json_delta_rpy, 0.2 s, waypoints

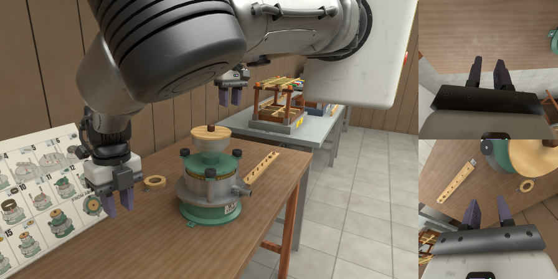R 347 10 320, 1 2 -100, 47 88 3, 35. L 343 481 189, 0 0 -100, -23 -97 0, 26. Base. Camera -71 789 505, 50 -79 -34, -84 -54 1

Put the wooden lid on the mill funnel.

{"right": {"position": {"x": 4.3, "y": -50.7, "z": -3.7}, "rotation": {"roll": -0.3, "pitch": 0.1, "yaw": 0.0}}, "left": {"position": {"x": -0.1, "y": -0.2, "z": -0.2}}}
